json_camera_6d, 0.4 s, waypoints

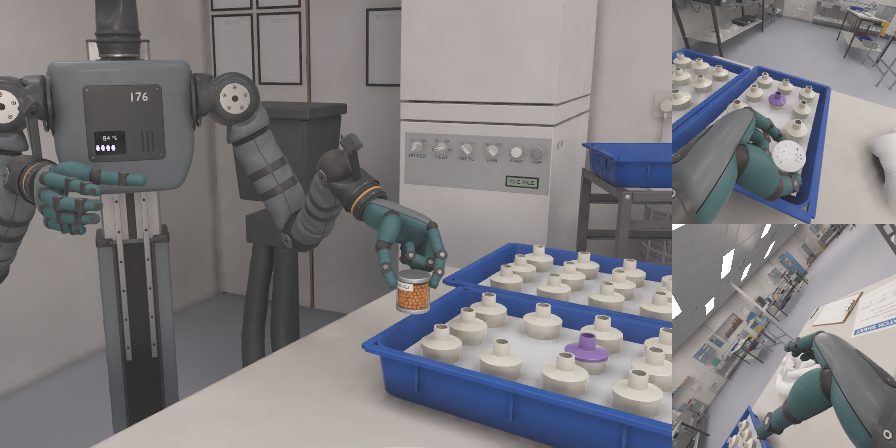R -275 -46 875, 98 8 -17, -18 21 -96, 96, tips 15 -12 123, 21 106 124, 4 106 125, -13 107 122, -28 104 102. L 108 76 961, 1 86 -51, -100 1 0, 27, tips 15 -17 124, 15 -73 125, 6 -45 63, -10 -43 56, -22 -41 51. Camera 1200, -1 -97 -23
{"right": {"position": [-0.275, -0.046, 0.875], "rotation": [0.041, -0.974, -0.223, -0.184, 0.212, -0.960], "gripper": 0.096, "thumb": [0.015, -0.012, 0.123], "index": [0.021, 0.106, 0.124], "middle": [0.004, 0.106, 0.125], "ring": [-0.013, 0.107, 0.122], "little": [-0.028, 0.104, 0.102]}, "left": {"position": [0.108, 0.076, 0.961], "rotation": [0.001, -0.510, -0.860, -1.000, 0.006, -0.004], "gripper": 0.027, "thumb": [0.015, -0.017, 0.124], "index": [0.015, -0.073, 0.125], "middle": [0.006, -0.045, 0.063], "ring": [-0.010, -0.043, 0.056], "little": [-0.022, -0.041, 0.051]}}

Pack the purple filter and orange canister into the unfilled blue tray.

{"right": {"position": [-0.275, -0.046, 0.875], "rotation": [0.040, -0.974, -0.222, -0.184, 0.211, -0.960], "gripper": 0.096, "thumb": [0.015, -0.012, 0.123], "index": [0.021, 0.106, 0.124], "middle": [0.004, 0.106, 0.125], "ring": [-0.013, 0.107, 0.122], "little": [-0.028, 0.104, 0.102]}, "left": {"position": [0.258, 0.085, 0.960], "rotation": [0.157, -0.513, -0.844, -0.974, 0.062, -0.219], "gripper": 0.012, "thumb": [0.017, -0.038, 0.120], "index": [0.018, -0.053, 0.120], "middle": [0.006, -0.045, 0.063], "ring": [-0.010, -0.043, 0.056], "little": [-0.022, -0.041, 0.050]}}
